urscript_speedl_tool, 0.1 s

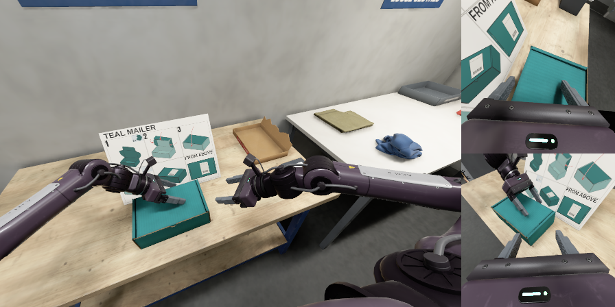R -17 457 340, -76 57 31, 37 -1 93, 72. L -205 548 396, 65 70 28, 55 -19 -82, 97. Base. Head -21 41. Camera 633, 0 66 75, 100 0 0

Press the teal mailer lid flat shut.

speedl(in_tool([-0.003, 0.005, 0.004, 0.04, 0.01, -0.07]), a=5) # right
rq_move(107) # right
speedl(in_tool([0.032, -0.013, -0.154, -0.03, 0.04, -0.03]), a=5) # left
rq_move(50) # left
set_base([0.000, 0.000, 0.00])
set_head([0.00, 0.00])
